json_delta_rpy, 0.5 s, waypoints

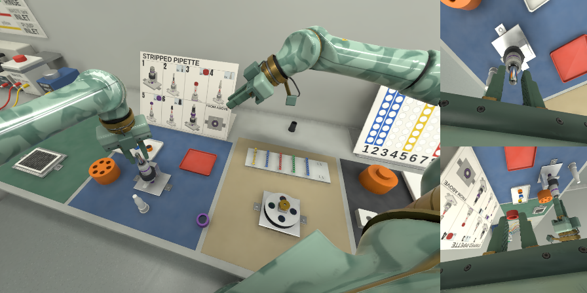R 510 -270 258, 45 55 -70, -78 63 0, 18. L 536 20 147, 0 0 -100, -1 -100 0, 27. Base. Head -28 48. Camera 145 -37 546, 59 -31 -74, -47 -88 0

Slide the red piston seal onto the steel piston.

{"right": {"position": {"x": -0.1, "y": -0.1, "z": 0.2}, "grip": 0.12}, "left": {"position": {"x": 8.6, "y": 48.3, "z": 58.8}, "rotation": {"roll": 0.0, "pitch": -0.1, "yaw": 5.3}}, "base": {"forward": 0.1, "left": 0.1, "turn_left": 0.0}}
